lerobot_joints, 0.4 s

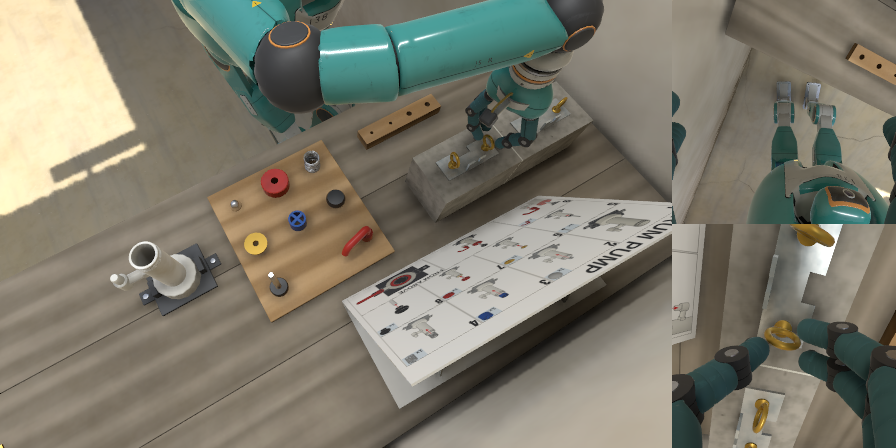R joints 115 50 -78 77 102 -92 -121, 571 -118 988, 0 1 -100, -99 10 0, 18, tips 0 -18 145, 12 17 147, -12 17 146. L joints 170 -23 124 96 60 107 -126, 424 117 1176, 0 0 -100, 0 -100 0, 126, tips 0 75 145, 12 -74 147, -12 -74 147. Torso joints 428. Camera 601 -567 1568, -23 28 -93, 80 60 -1
{"right_j1.pos": 115.2, "right_j2.pos": 49.9, "right_j3.pos": -78.4, "right_j4.pos": 77.5, "right_j5.pos": 101.9, "right_j6.pos": -92.2, "right_j7.pos": -121.2, "right_grip.pos": 14, "right_thumb_x.pos": 0.0, "right_thumb_y.pos": -18.4, "right_thumb_z.pos": 145.2, "right_index_x.pos": 11.5, "right_index_y.pos": 16.6, "right_index_z.pos": 146.9, "right_middle_x.pos": -11.5, "right_middle_y.pos": 17.0, "right_middle_z.pos": 146.4, "left_j1.pos": 170.1, "left_j2.pos": -23.2, "left_j3.pos": 123.6, "left_j4.pos": 95.8, "left_j5.pos": 59.9, "left_j6.pos": 107.3, "left_j7.pos": -125.9, "left_grip.pos": 100, "left_thumb_x.pos": 0.0, "left_thumb_y.pos": 75.1, "left_thumb_z.pos": 145.4, "left_index_x.pos": 11.5, "left_index_y.pos": -74.1, "left_index_z.pos": 146.5, "left_middle_x.pos": -11.5, "left_middle_y.pos": -74.1, "left_middle_z.pos": 146.5, "t1.pos": 427.6}

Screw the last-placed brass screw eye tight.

{"right_j1.pos": 112.9, "right_j2.pos": 49.7, "right_j3.pos": -76.0, "right_j4.pos": 78.1, "right_j5.pos": 99.6, "right_j6.pos": -92.7, "right_j7.pos": -161.1, "right_grip.pos": 14, "right_thumb_x.pos": 0.0, "right_thumb_y.pos": -18.6, "right_thumb_z.pos": 146.1, "right_index_x.pos": 11.5, "right_index_y.pos": 16.7, "right_index_z.pos": 146.9, "right_middle_x.pos": -11.5, "right_middle_y.pos": 17.1, "right_middle_z.pos": 146.3, "left_j1.pos": 170.1, "left_j2.pos": -23.2, "left_j3.pos": 123.6, "left_j4.pos": 95.8, "left_j5.pos": 59.9, "left_j6.pos": 107.3, "left_j7.pos": -125.9, "left_grip.pos": 100, "left_thumb_x.pos": 0.0, "left_thumb_y.pos": 75.1, "left_thumb_z.pos": 145.4, "left_index_x.pos": 11.5, "left_index_y.pos": -74.1, "left_index_z.pos": 146.5, "left_middle_x.pos": -11.5, "left_middle_y.pos": -74.1, "left_middle_z.pos": 146.5, "t1.pos": 427.8}
